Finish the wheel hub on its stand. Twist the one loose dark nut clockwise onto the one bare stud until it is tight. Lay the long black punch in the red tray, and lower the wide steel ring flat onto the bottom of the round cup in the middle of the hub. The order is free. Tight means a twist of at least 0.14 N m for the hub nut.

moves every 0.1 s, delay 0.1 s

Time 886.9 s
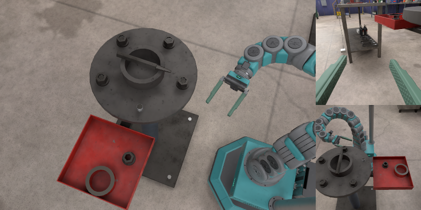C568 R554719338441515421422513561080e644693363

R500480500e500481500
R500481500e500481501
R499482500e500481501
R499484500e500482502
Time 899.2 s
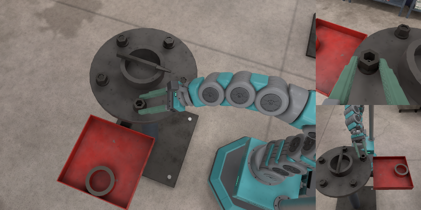C568 R486689329415553502503500600039e600647302

R461501507
R469501499
R492501491
R522499491
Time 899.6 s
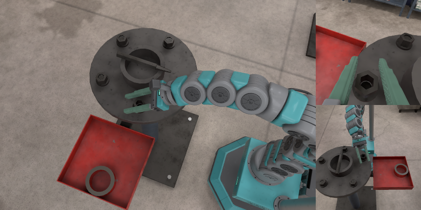C568 R474690329415553503503500600041e589648302

R541499495
R534499501
R509499509
R479500509
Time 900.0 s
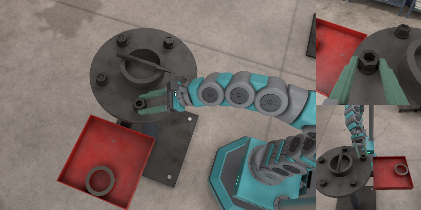C568 R485689329415553503503500600039e600647302

R461500506
R469501499
R492501492
R522499490
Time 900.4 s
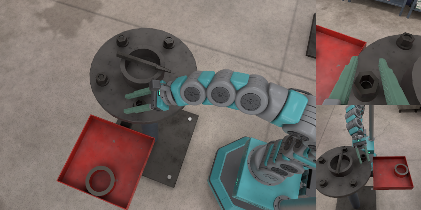C568 R474690329416554503503500600039e589647303

R541499495e540496496
R534499501
R509498508
R479499509
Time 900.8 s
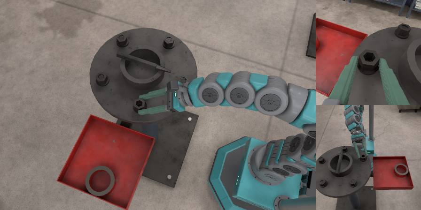C568 R486690329415553502503500600039e600647302

R460500506
R468501499
R493501492
R523499490
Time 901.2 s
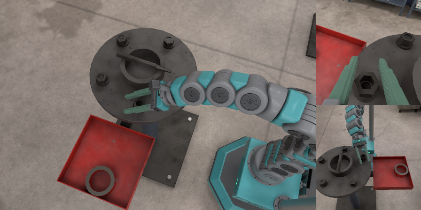C568 R474690329416554503503500600039e589647304

R541499495
R533498502
R509498508
R479500509
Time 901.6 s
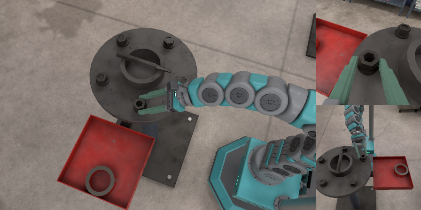C568 R486690329415553502503500600039e600647302

R460501506
R468501499
R492501492
R523499490
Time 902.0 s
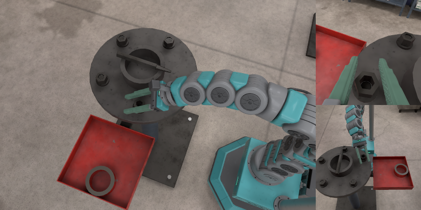C568 R474690329416554503503500600039e589647304

R541499494
R534499497
R512498501
R502498501
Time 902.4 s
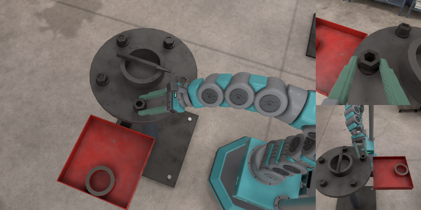C568 R486691329415553503503500600040e600647302

R501498501
hold
hold
R501499504
R497500507
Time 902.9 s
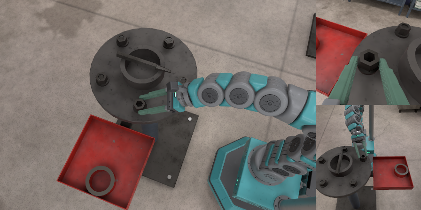C568 R485690329415553503503500600040e600647302

R478500507
R461500506
R469501499
R492501492
